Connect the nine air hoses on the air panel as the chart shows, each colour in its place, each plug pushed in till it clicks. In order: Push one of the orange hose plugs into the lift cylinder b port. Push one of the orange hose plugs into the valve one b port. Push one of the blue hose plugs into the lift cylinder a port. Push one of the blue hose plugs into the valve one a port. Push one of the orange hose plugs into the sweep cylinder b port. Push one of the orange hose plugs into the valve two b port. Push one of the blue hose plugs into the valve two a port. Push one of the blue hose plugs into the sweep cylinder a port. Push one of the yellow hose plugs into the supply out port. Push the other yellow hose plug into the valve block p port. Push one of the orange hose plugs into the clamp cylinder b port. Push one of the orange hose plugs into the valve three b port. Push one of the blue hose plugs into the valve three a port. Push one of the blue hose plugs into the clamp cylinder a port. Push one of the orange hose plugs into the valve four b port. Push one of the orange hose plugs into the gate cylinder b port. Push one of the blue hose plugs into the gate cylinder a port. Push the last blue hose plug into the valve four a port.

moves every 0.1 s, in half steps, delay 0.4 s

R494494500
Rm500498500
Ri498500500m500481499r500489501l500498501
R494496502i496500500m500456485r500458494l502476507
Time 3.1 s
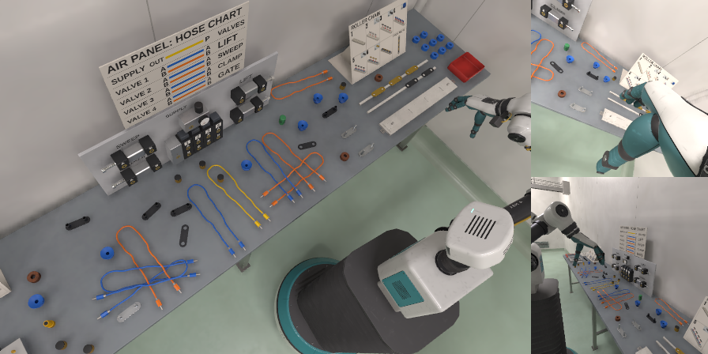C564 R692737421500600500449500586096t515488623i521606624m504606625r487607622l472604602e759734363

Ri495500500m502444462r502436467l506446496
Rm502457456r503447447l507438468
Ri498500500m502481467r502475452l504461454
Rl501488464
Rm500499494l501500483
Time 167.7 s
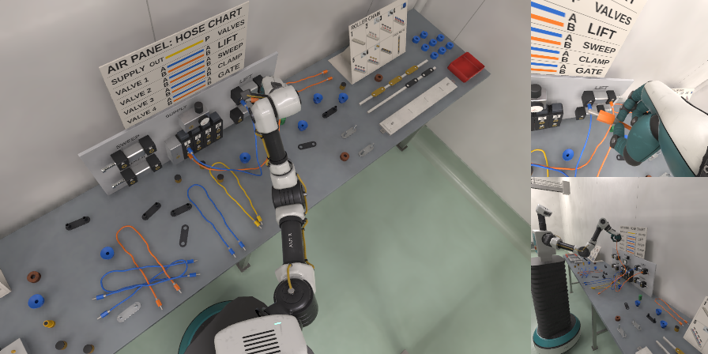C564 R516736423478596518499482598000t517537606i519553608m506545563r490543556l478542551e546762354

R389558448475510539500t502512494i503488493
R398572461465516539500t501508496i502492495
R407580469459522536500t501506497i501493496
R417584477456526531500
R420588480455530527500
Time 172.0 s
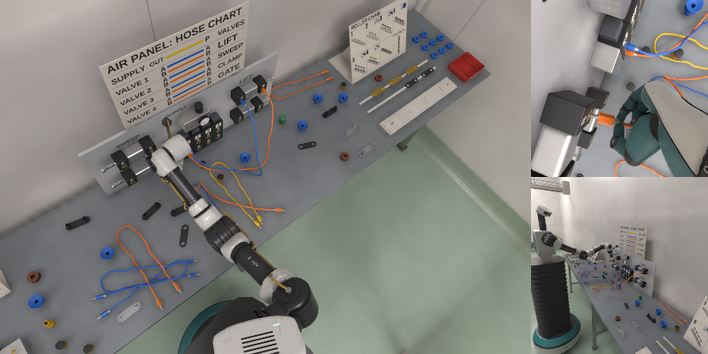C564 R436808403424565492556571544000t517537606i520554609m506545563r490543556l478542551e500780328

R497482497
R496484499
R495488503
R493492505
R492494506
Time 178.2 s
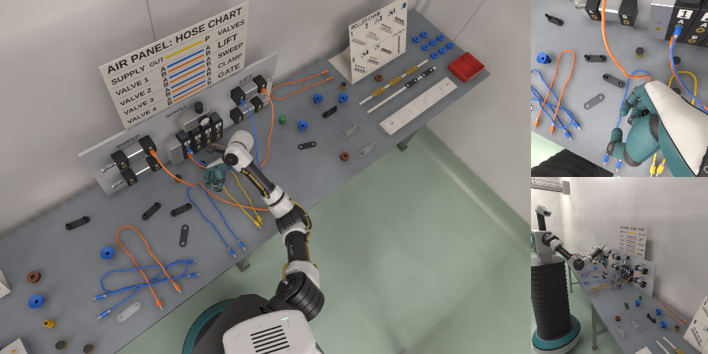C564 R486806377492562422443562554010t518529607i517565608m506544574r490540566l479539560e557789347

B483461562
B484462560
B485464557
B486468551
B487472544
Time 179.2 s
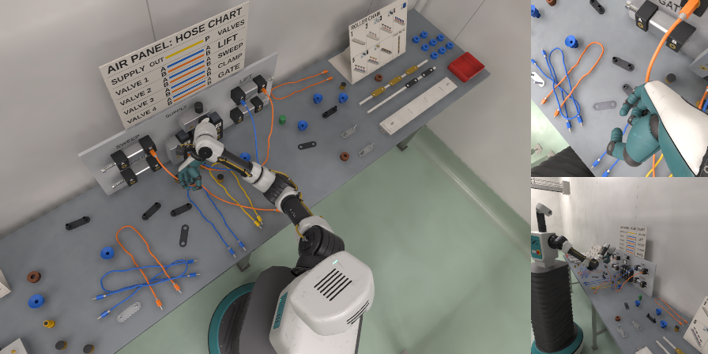C564 R469806375523562425426562528010t518529607i517565608m506544574r490540566l479539560e545789374

hold
R514506500500488503500 B500500500
R533516503497476506500
R550526505496466507500
R558530502495458509500
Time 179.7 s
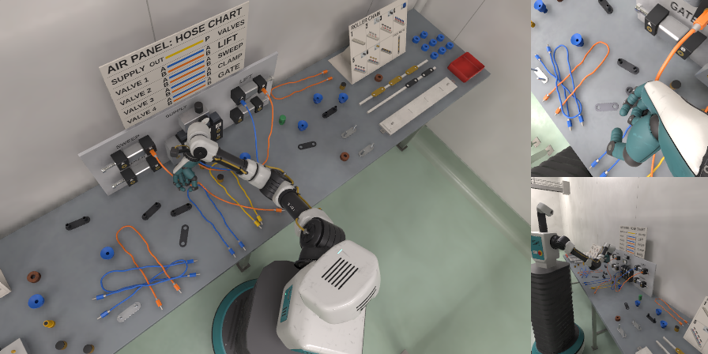C564 R466806373526562426425562525010t518529607i517565608m506544574r490540566l479539560e543789376

R565532501495452511500
R572536499492448514500
R578538502493446516500
R581540502491444516500
R581538502491444516500
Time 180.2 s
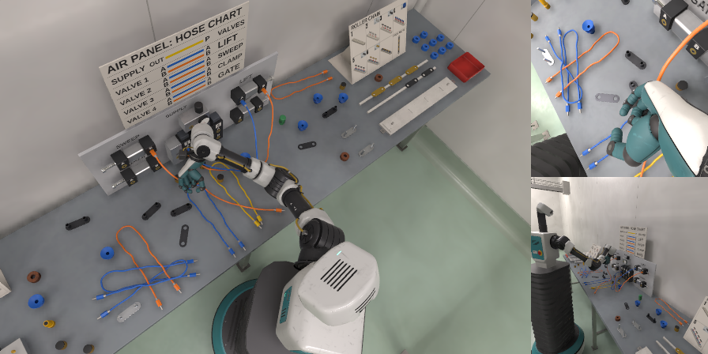C564 R476811375540561432419558504010t518529607i517565608m506544574r490540566l479539560e550789379

R582538503489446517500
R582538503491446519500
R585538503489446520500
R586540501489446520500
R588540503488446522500
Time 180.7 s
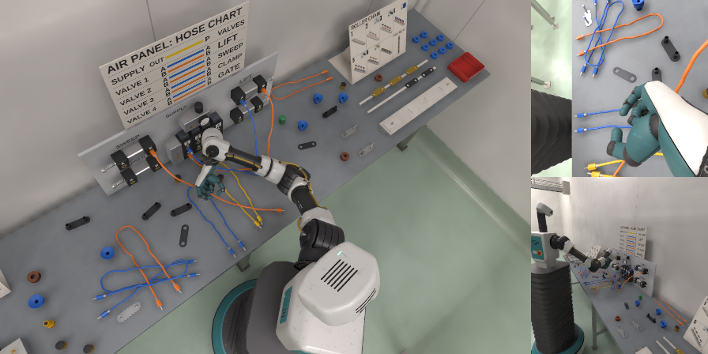C564 R495821376559564450419546463010t518529607i517565608m506544574r490540566l479539560e561787382

R585540503488448522500
R585540503488448522500
R585540500488448522500
R584540501487448523500
R581542502487450526500
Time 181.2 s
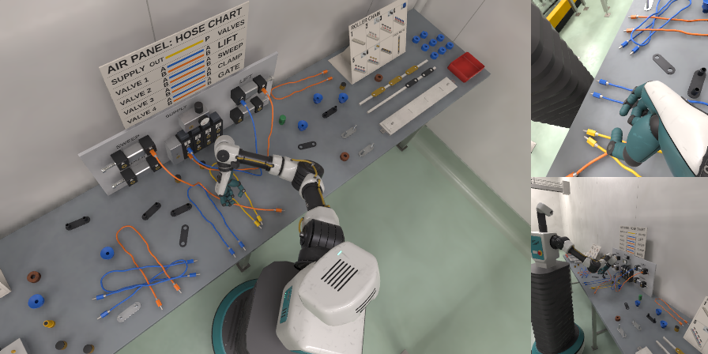C564 R516832378565571472438528427010t518529607i517565608m506544574r490540566l479539560e574782385

R575542502487452526500
R565540501488456524500
R550534500491460522500
R531526499492470520500
R518518498495478517500
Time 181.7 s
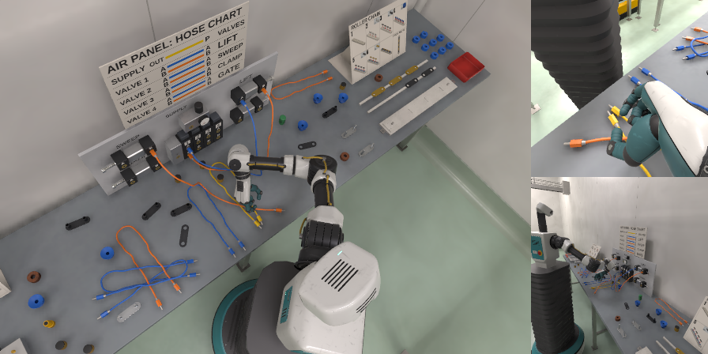C564 R535843380557581490470510405010t518529607i517565608m506544574r490540566l479539560e584775387

R508510497496486510500
R501502499499494504500
hold
hold
R500498497
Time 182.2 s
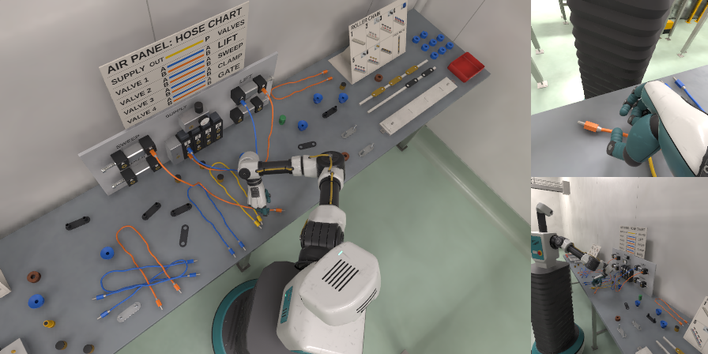C564 R545851381544590498495500400010t518529607i517565608m506544574r490540566l479539560e588772387

hold
hold
R499498499
hold
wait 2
R510510498t500502499i500498499
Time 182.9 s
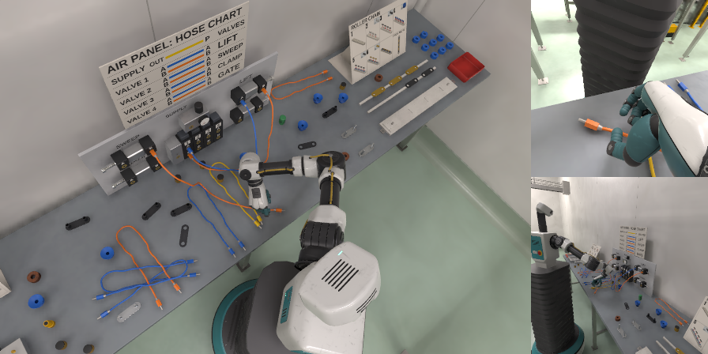C564 R545851380544590499497500400010t518529607i517565608m506544574r490540566l479539560e588772387

R520524499t500506498i501495498m500500498r500500498l500500498
R527534501t500502499i500498499m499500500r499500500l501500500
R525534499t501506498i501495498m500500498r500500498l500500498
R520534499t500498501i500502501m500500501r500500501l500500501
R510532498l500500501
R501526499i499503502
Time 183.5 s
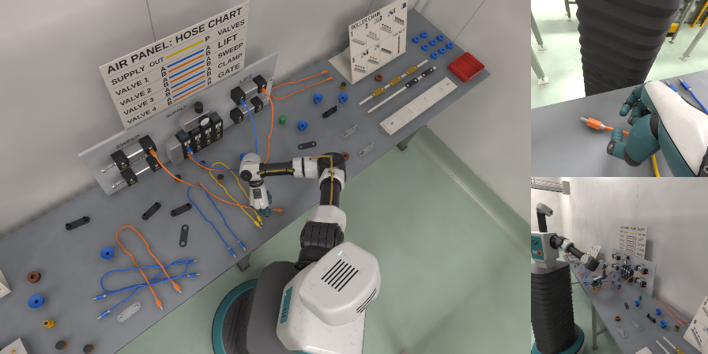C564 R548855381544590498497500400005t518533605i518562606m506544573r490540565l479539559e590775386

R500518497r500500501
R500510497
hold
hold
hold
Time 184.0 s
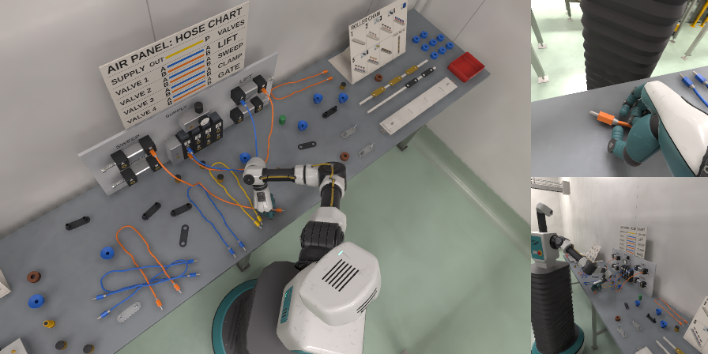C564 R551863381544590498497500400008t518531606i518564608m506544574r490540566l479539560e591783381

Rt500505501i501496501
hold
Ri500495500
Rt499502500i500495500
Ri500495500
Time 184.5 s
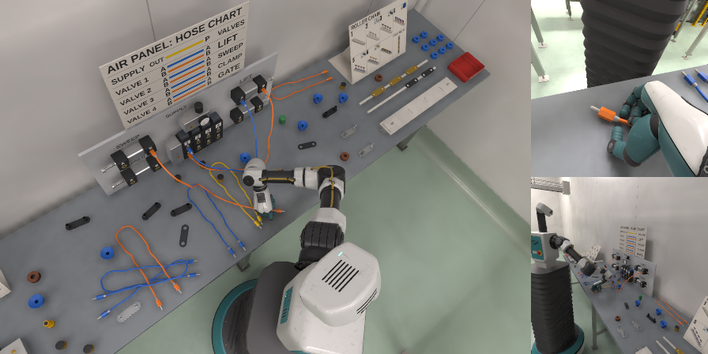C564 R551863381544590499497500400008t518531606i518564607m506544574r490540566l479539560e591783380

Rt499501500i501495500
Rt499502500i500495500
Rt499498500i500495500
hold
Rt500502499i501497499
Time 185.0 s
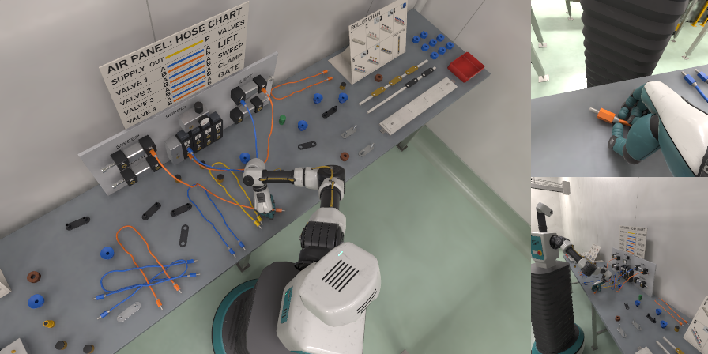C564 R551863381544590499497500400000t518536606i519557608m506544574r490540566l479539560e591783380

R500496500t500509496i501493496m500500498r500500498l500500498
R500488500t501514493i502489492m500500497r500500497l501500497
R500476500t501514492i503488492m500500497
R499464499t501510495i502491495m500500497r500500497l501501497
R499454499t500506497i500495497m500500497r500500497
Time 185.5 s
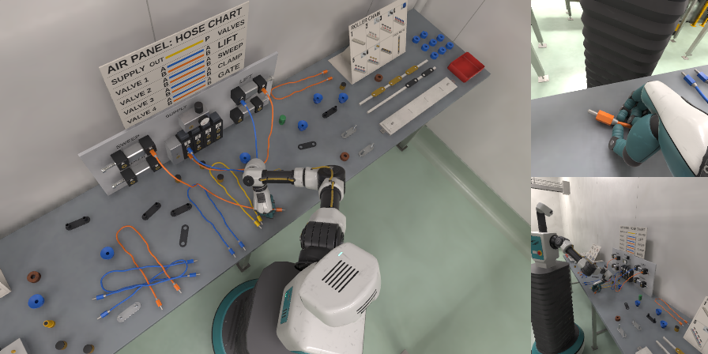C564 R550863381544590499497500400000t518535606i519553608m506544574r490540566l479539560e591783380

R499448499m500500497l500500498
R499456499i501494497m500500497r500500497l500500498
R499474499t500507497m500500497l500500498
Rt500506497m500500497r500501497l500501498
R500496497m500500497l500501498
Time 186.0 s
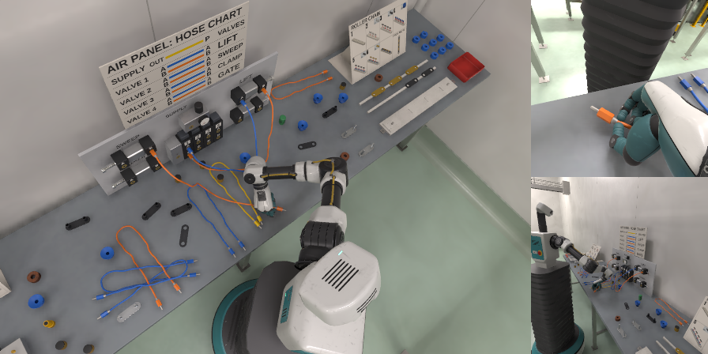C564 R551857381543590499497500400000t518537606i519553608m506544569r490540561l479540555e591771387

Rr500501498l500501498
Rt500507497m500501498r500501498
Rl500501499
Rr499501499
R499496499r499502499
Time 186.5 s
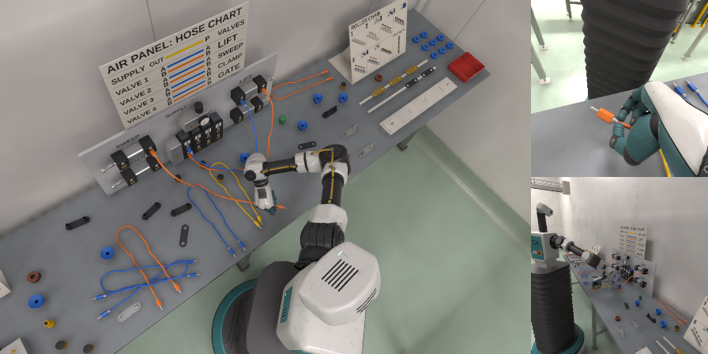C564 R551853381544590499497500400000t518537606i519553608m507544564r490541558l478541552e590765390

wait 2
R477478495503510494500
R456458492507522490500
R435436488509532484500
R426424485511538480500
R417410483512544476500
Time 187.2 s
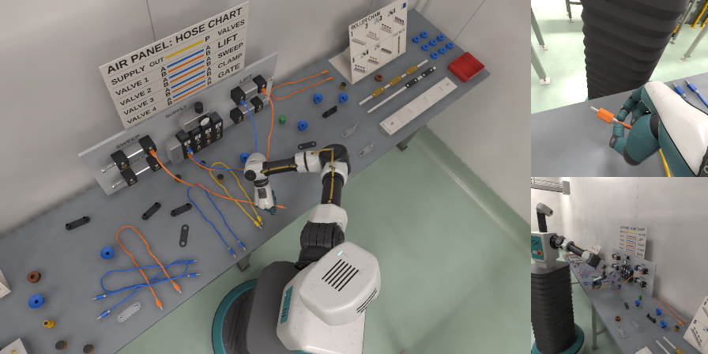C564 R550852381544590498495500400000t518537606i519553608m507545563r490543556l478542551e589765390

R417398480512548473500t501508496i502492496
R417390477510550471500t501510495i502491495
R423386477510550471500t501511494i502490494
R428384474510552471500t500513493i500488493
R436382475509550473500t500514492i500487492
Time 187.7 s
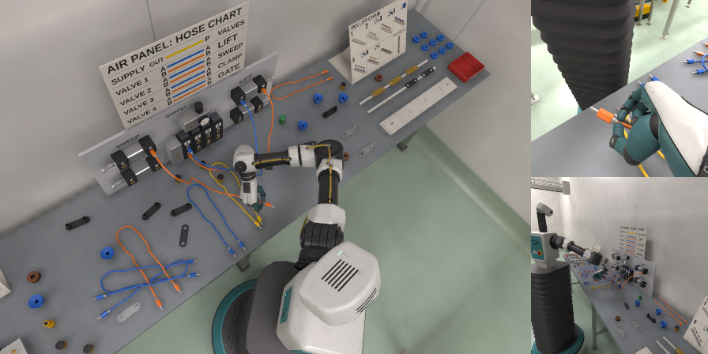C564 R531830377559580488462514409000t518537607i520553608m507545563r490543556l478542551e583761393

R438380475508550471500i502487491
R441378475508550471500t501515491
R447376475506552473500
R451374476506554473500
R453374478503554476500
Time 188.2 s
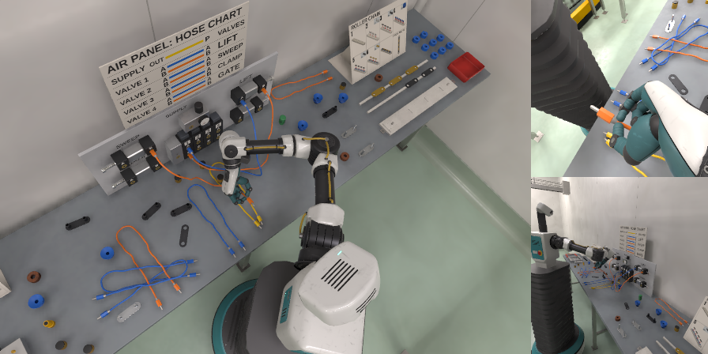C564 R516805371566569470436531430000t518537607i519553608m507545563r490543556l478542551e577755395

R454374479502554477500
R455372480502556480500
R458370483499556483500
R461368483497556486500
R464366486493558488500
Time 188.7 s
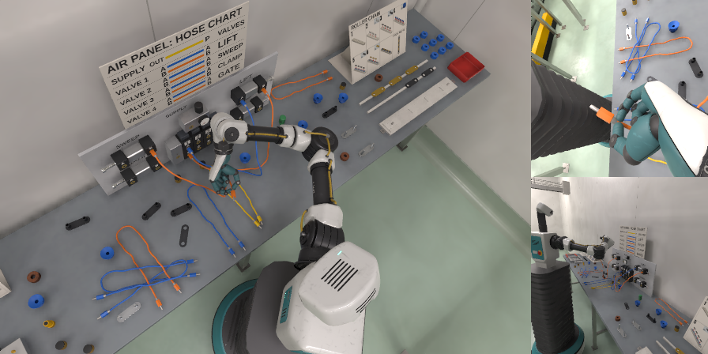C564 R504775365561558445421549463000t518537607i520553608m507545563r490543556l478542551e572751396

R470366488490556490500
R474366490486556492500
R483364489483554495500
R487364491479552496500
R497368492477548498500
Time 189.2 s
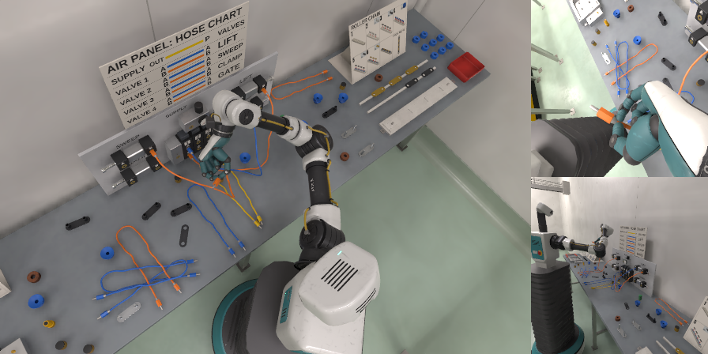C564 R494744361535550421418557500000t518537607i520553608m507545563r490543556l478542551e567748397

R503376491476542499500
R507390493477536501500
R508410494480528501500
R505444494486518500500
R501474496t501511494i501490494
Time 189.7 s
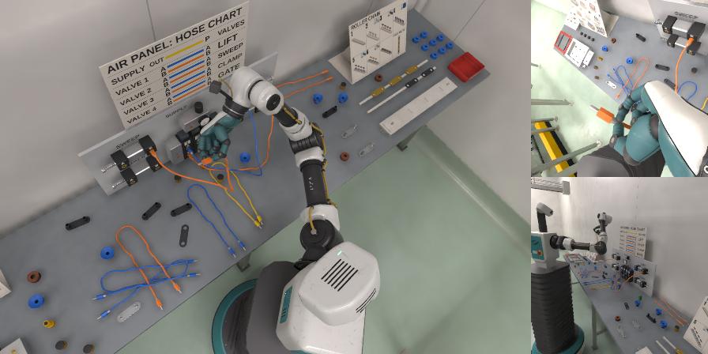C564 R491713359500536407425562524000t518537607i520553608m507545563r490543556l478542551e560744397

Rt500507496i500493496
hold
hold
hold
hold
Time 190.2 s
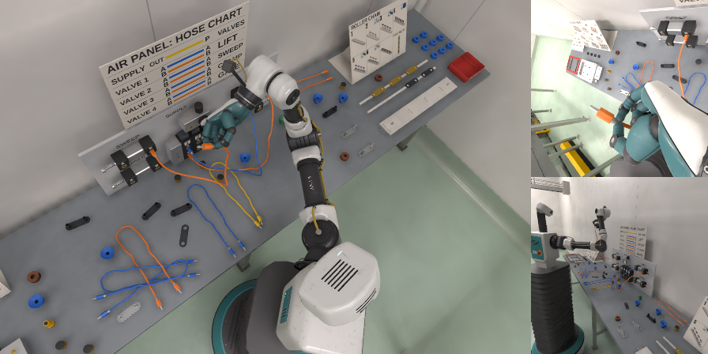C564 R492700359487527405428564528000t518537607i519553608m507545563r490543556l478542551e558742397

R500496494
hold
hold
hold
hold
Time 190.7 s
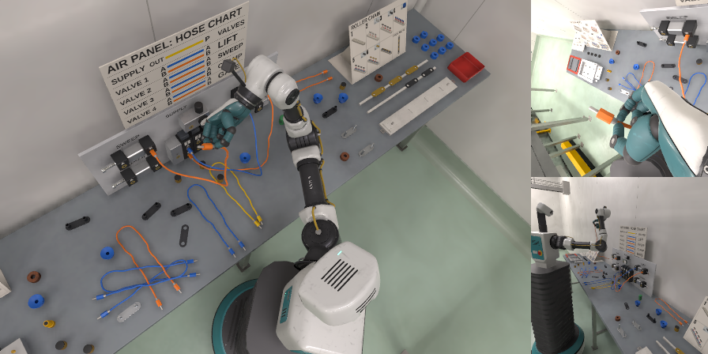C564 R492700359487527404428564527000t518537607i519553608m507545563r490543556l478542551e558742397

B500500491
B500500475
B500500458
B499500444
B499500435
B499499432
B500499433
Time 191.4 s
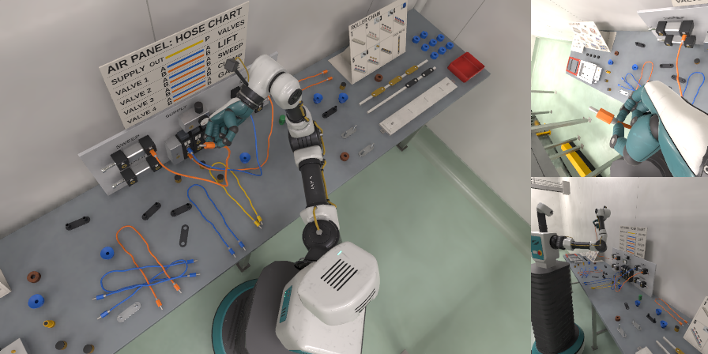C564 R497700363481527405430564532000t518537607i519553608m507545563r490543556l478542551e566742397

B500500441
B500501453
Rt501508496 B500500470
B500500487
hold
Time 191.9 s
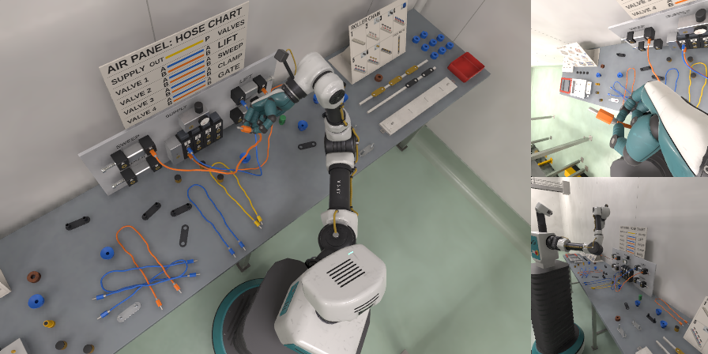C564 R520700374462527412438564546000t518537607i519553608m507545563r490543556l478542551e595742392

hold
hold
hold
hold
hold
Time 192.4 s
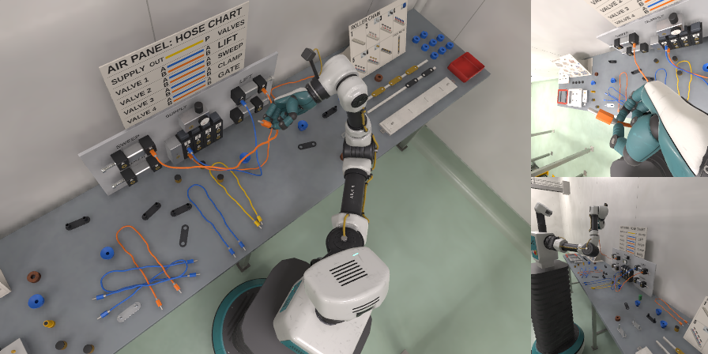C564 R527700376455527415442564551000t518537607i519554608m507545563r490543556l478542551e602742390

R481516494507506494500
R460540492514512488500
R437562489520518483500
R424574485525526482500
R412578482528536490500t501509495i502491495
R404576481529546499500t501510495i502490494
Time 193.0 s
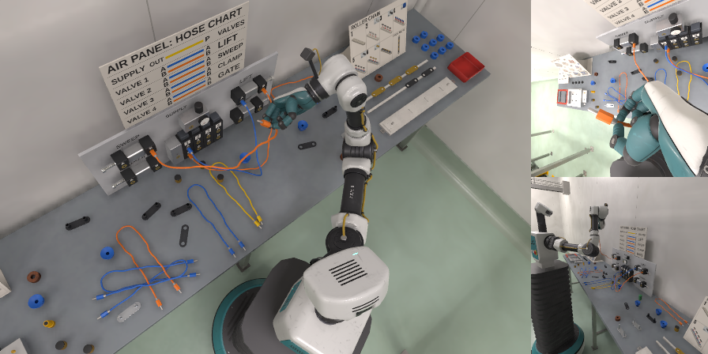C564 R524704376453531417446564555000t518537607i519553608m507545563r490543556l478542551e599743390

R408560487519550512500t501512494i502489493
R416542497505552524500t501513493i501488492
R427530519489552530500t501514492i501487491
R433532541479550530500i502486491
R435546566470546524500t501514492
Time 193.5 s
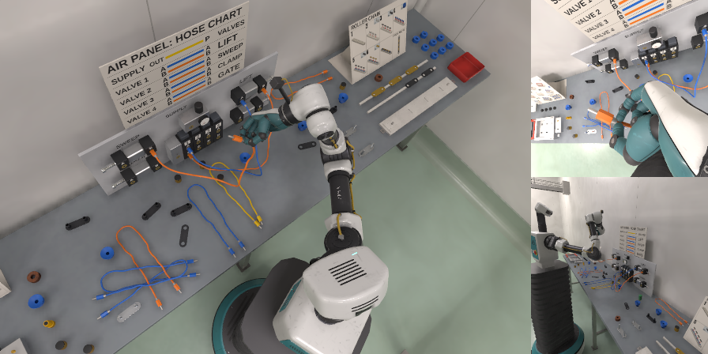C564 R505721374437548439467554577000t518537607i520553609m507545563r490543556l478542551e577759390

R437562582468542519500
R441578588469540511500
R448590587472536505500
R457600582475532498500
R463608578478528495500
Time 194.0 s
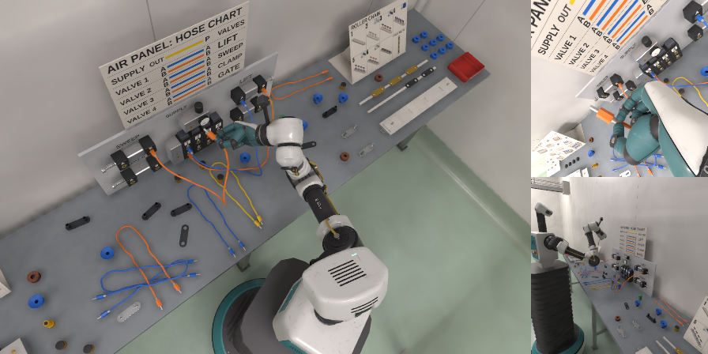C564 R487731384410526465487560579000t518537607i519553608m507545563r490543556l478542551e561781378

R470616570482526492500
R475620563485524489500
R480626557487522486500
R485628550489520485500
R490632544490518483500
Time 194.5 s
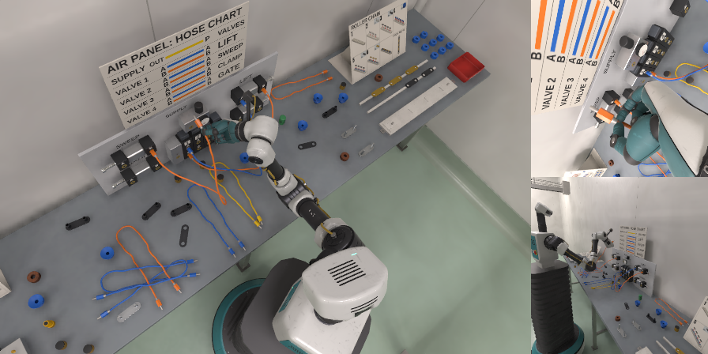C564 R476754405403519485505576565000t517537607i519553608m507545563r490543556l478542551e558793367

R495632537490516483500
R502632531493514482500
R507634525493512480500
R510636517493510480500
R512636512494510478500
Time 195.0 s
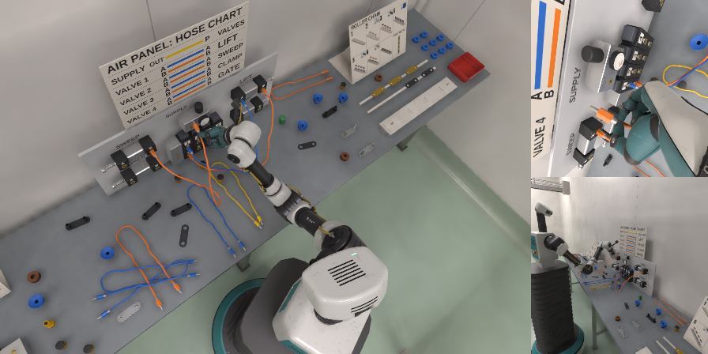C564 R472785419404529499524580555000t517537607i519553608m507545563r490543556l478542551e557800359

R517632507496508479500
R521632502496506479500
R522620499496504479500
R520608498495502481500
R513588501496500483500
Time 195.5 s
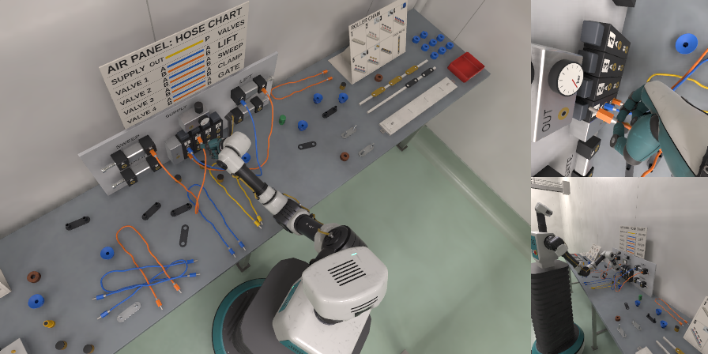C564 R474822425412547505543577547000t517537607i519553608m507545563r490543556l478542551e557805352

R507568503498500488500
R504538502
R503514499500500496500t502513493i503488492
R501496498501500498500t501508496i502492495
Rt501507497i502493496
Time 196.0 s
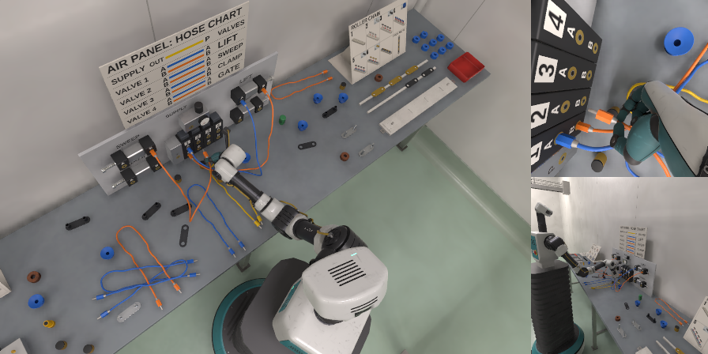C564 R478846425419558504554572544000t517537607i519553608m507545563r490543556l478542551e555806349

Ri501493496
hold
hold
R503496499t501507496
hold
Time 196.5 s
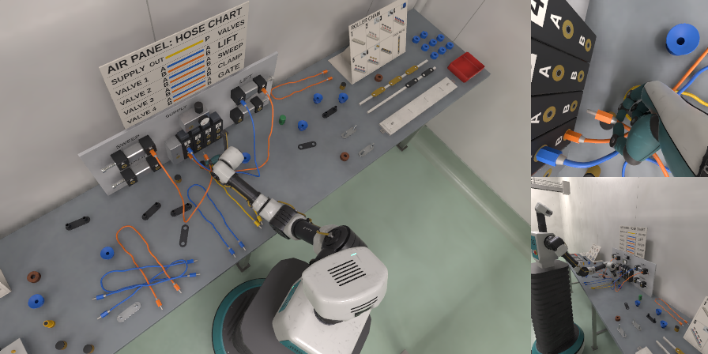C564 R478850426420560504556571544000t518537607i521553609m507545563r490543556l478542551e554806349

hold
hold
hold
R501496498
R500496500
